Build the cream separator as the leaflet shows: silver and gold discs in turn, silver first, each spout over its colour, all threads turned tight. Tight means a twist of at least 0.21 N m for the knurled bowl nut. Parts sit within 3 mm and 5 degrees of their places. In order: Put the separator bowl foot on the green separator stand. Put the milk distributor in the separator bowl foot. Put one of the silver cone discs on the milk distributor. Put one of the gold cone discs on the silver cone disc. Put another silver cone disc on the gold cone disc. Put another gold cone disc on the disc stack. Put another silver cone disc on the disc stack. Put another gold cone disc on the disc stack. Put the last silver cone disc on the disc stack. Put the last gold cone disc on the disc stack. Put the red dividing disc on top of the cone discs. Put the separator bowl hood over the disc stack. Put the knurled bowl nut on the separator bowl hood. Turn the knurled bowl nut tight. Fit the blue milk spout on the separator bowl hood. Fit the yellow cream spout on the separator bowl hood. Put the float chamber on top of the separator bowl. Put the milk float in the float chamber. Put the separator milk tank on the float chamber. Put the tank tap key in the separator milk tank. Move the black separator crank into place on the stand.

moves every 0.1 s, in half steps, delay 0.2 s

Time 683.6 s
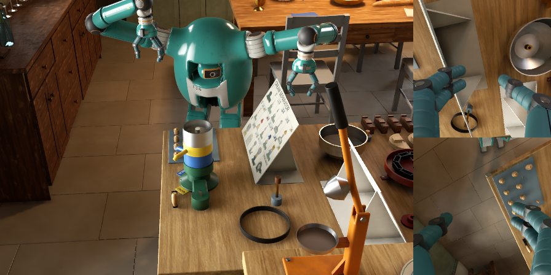C531 R434696737501600499594499465086t500447645i512551647m488551647e374669770 L594718686499600500599501486047t500533645i512468647m488469647e624678750

L601574490500474500500
L596576494500476500500
L593580497500478500500
L591584497497482500500
L584584499497484500500
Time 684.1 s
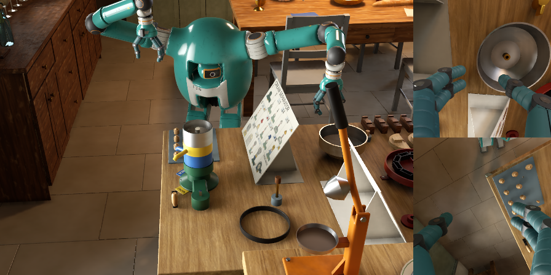C531 R434696737501600499594499465086t500447645i512551647m488551647e374669770 L620737684497600500599503510047t500533645i512468647m488469647e628679757

L567572501
L547560503
L524544502
L507530501
L501514498
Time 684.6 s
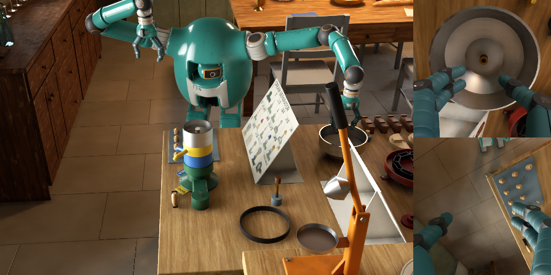C531 R434696737501600499594499465086t500447645i512551647m488551647e374669770 L638757684497600499598503519047t500533645i512468647m488469647e628682756

L500504500501498498500
L500500500
L498500499500500500500
hold
L500502500t500496500i500505500m500505500
L500514500t500495500m500506500
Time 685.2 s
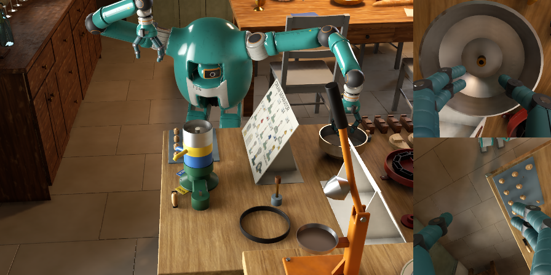C531 R434696737501600499594499465086t500447645i512551647m488551647e374669770 L639759684497600500598503519047t500533645i512468647m488469647e628683755

L499530502i500506500
L499550502t500495500i500506500m500506500
L498566499t500495500i500506500m500506500
L498572499t500495500i500506500m500506500
L499568502t500495500i500506500m500506500
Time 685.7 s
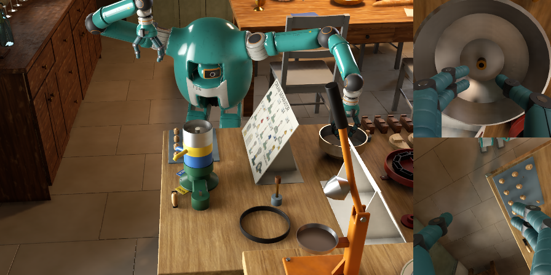C531 R434696737501600499594499465086t500447645i512551647m488551647e374669770 L639765684497600500598503519036t500528645i512474647m488474647e628684754

L499552502t500495500i500506500m500506500
L500532500t500495500i500506500m500506500
L500514500t500495500i500506500m500506500
L500504500t500495500i500506499m500503499
Lt500495500i500506499m500500499
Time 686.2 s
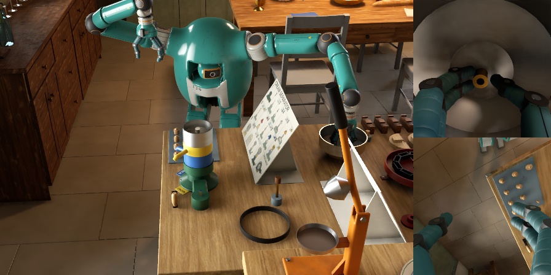C531 R434696737501600499594499465086t500447645i512551647m488551647e374669770 L638781684497600500598503519020t500520645i512483647m488483647e627689749

Lt500499500i500502499m500502499
Lt500490495i500509496m500511496
Lt500481491i500515493m500518493
Lt500480490i500516493
Lt500480490i500517493m500516493
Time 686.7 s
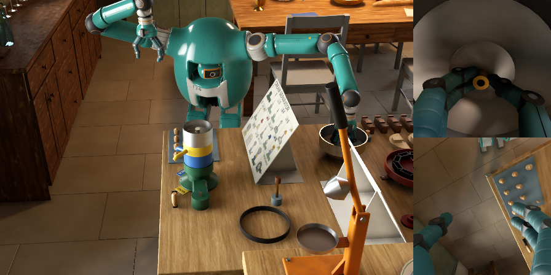C531 R434696737501600499594499465086t500447645i512551647m488551647e374669770 L638781684497600500598503519012t500516645i512487646m488486646e627689749

Lt500480490
L498496499m500516493
L498486499t500479490i500517493m500517493
L498470499500502500500t500478489i500517492
L491450498i500518492
